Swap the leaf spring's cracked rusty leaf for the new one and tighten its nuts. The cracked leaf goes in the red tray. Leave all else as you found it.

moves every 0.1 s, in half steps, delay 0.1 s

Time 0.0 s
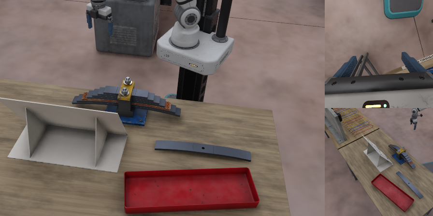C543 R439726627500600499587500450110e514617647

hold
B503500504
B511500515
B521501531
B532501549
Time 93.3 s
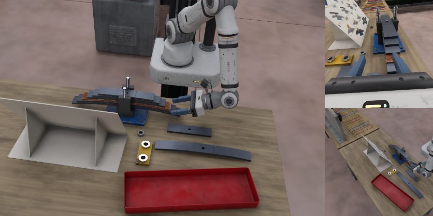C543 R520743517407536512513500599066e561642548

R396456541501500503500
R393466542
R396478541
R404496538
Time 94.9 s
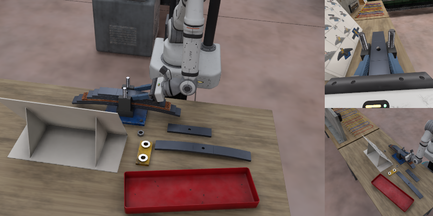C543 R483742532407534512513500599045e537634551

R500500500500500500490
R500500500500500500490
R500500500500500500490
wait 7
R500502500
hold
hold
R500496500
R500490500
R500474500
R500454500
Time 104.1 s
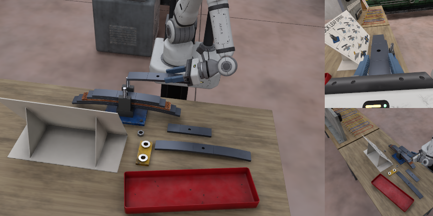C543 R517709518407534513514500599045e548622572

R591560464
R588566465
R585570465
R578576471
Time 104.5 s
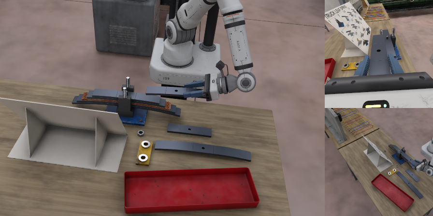C543 R533720512407534514514500599045e560632560

R568582475501498503500
R552588480
R540596486
R524600492498498504500
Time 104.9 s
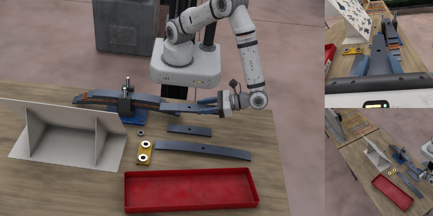C543 R548738506407534513514499599045e571645550

R513598495
R503586499
R499572502
R499552502
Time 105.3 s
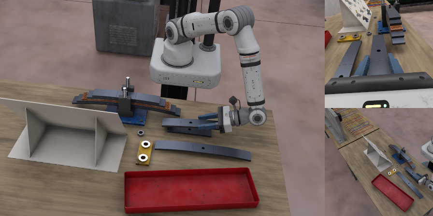C543 R550757505407534512513500599045e578659541

R499534502501500503500
R499520502500500500500
R499514502
hold
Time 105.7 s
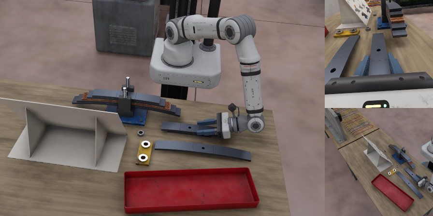C543 R551763505406531512513500599045e581666538

hold
R500496500501500503500
hold
hold
hold
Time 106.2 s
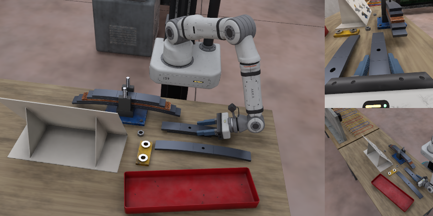C543 R551764505406532512513499599045e581666538

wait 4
R500496500499500502513
R500500500500500500500
hold
hold
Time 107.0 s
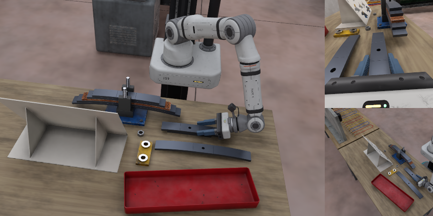C543 R551764505406532512513500599045e581666538

hold
R499494502499500497500
R496484503498500495500
R486466506
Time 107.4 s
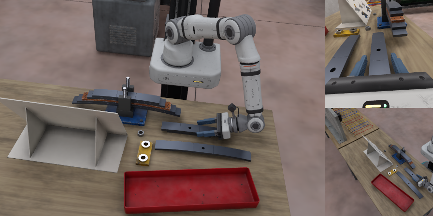C543 R551764505406533512513499599058e580666538

R472448511499500497508
R450440521
R426444529501500498500
R408452538501502498500
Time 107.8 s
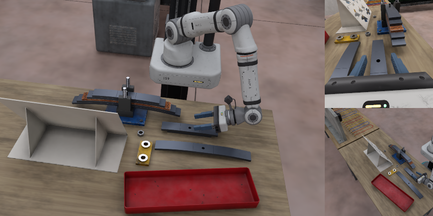C543 R545755507407535512512500599063e575656542

R401456539499500497500
R398456542499500497500
R395458543
R395462543501500498500
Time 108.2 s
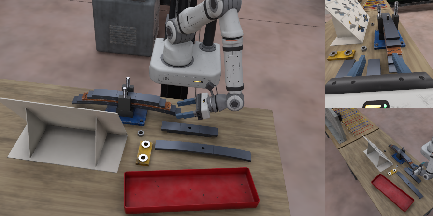C543 R526746515408537512512500599066e563643547

R395464543500500496500
R395468543
R392472544499502497500
R400486541
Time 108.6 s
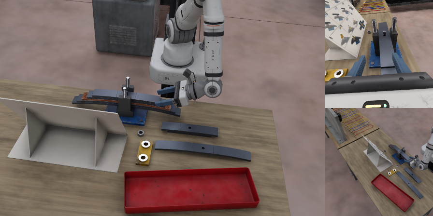C543 R505739523409539512513500599066e549633555

R412502535499500497500
R434520526
R459532516
R480534508
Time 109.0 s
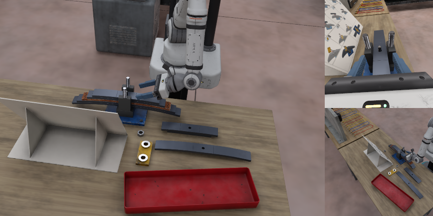C543 R488738530409540512513500599066e538629558

R492526503500500500460
R497514501500500500460
R500508500500500500460
R501504498500500500460
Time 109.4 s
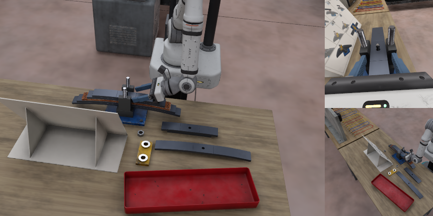C543 R484743532409540512513500599062e536632553

R501502498500500500460
R502502501501500498490
R502502501501500498490
R502502501500500500490
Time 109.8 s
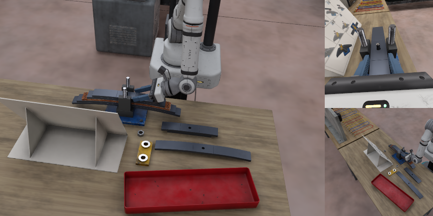C543 R484744531409540512513500599045e536633553

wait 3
R502496501
R502486501
R502464501
R500438500
R502410501
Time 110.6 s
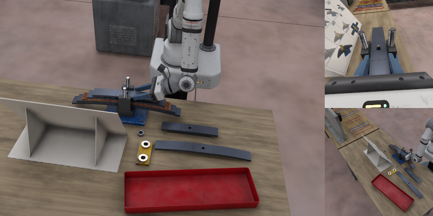C543 R484741531410542512513500599045e536631556

R503392499
R508386497
R519394493
R541420484
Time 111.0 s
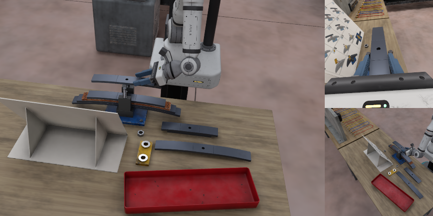C543 R485723531410542512513500599045e536621574

R565448471
R590478461
R605496457
R612506456
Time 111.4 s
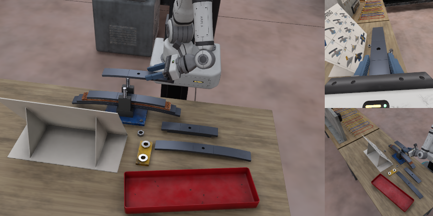C543 R499712526410542512513500599045e539618579

R612512456
R605524457
R597540460
R588562465
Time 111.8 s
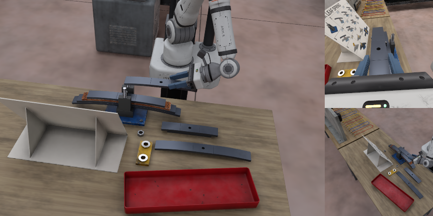C543 R521716517410542512513500599045e550623570

R582578468
R576590470
R572592470
R568594473
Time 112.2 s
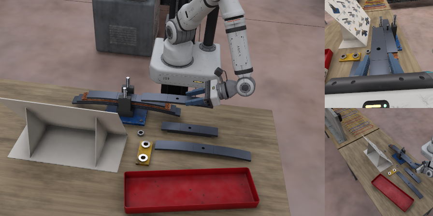C543 R537732510410542512513500599045e562634557

R565596476
R552596480
R538590485
R521572492
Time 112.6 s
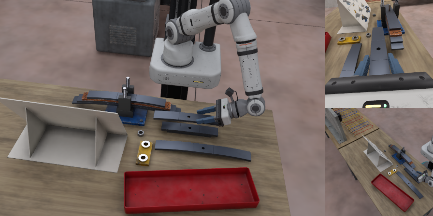C543 R549751505410542512513500599045e573650546

R510554498
R502530501
R499514502
R500504500
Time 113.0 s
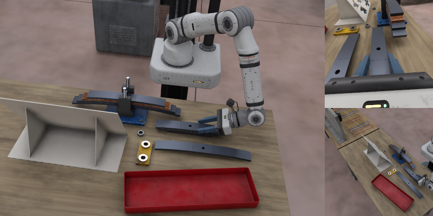C543 R551761504410541512513500599045e578659541

hold
R499500502500500500500
hold
hold
R500496500
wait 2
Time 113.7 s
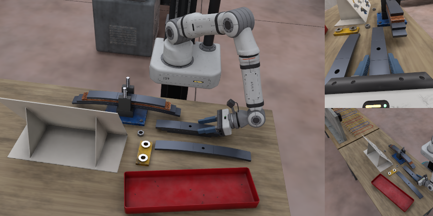C543 R551761504409540512513500599045e578660540

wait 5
R500500500500500500513
hold
hold
hold
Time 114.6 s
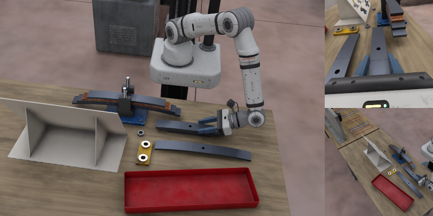C543 R551761504409540512513500599045e578660540

hold
hold
R499496502
R499488502
R494474504
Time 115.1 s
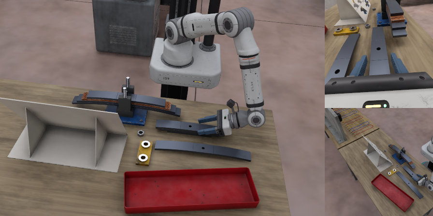C543 R551761504409540512513500599058e578660540

R480458508
R459446516500500500508
R434448526
R415456535
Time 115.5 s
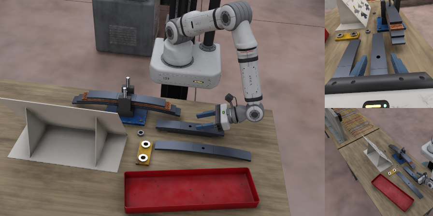C543 R549755505409541512513500599058e575654544

R400464541
R395468543
R392470544
R392470544
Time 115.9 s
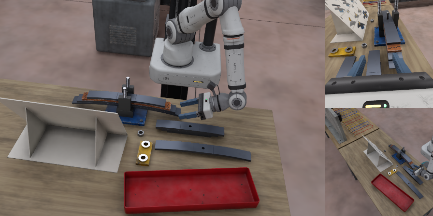C543 R529746514409541512513500599066e563642548

R391472543
R391474543
R391478543
R394484545
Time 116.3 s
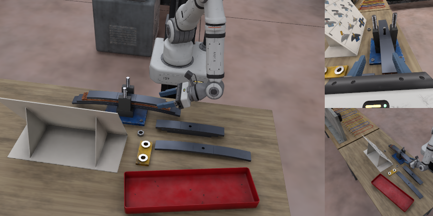C543 R509741521409541512513500599066e550634554

R406498539
R425514531
R451530519
R473538509
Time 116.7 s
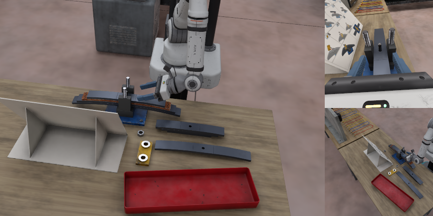C543 R488740530409540512513500599066e538630556

R489532504
R497520501500500500460
R500510500500500500460
R500506500500500500460
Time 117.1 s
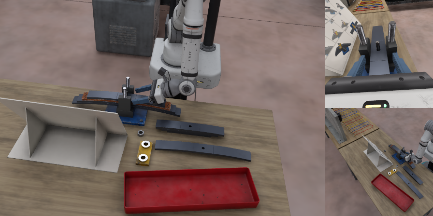C543 R484746532409540512513500599066e536634551

R500504500500500500460
R500502500500500500460
R502502501500500500460
R502502501500500500490
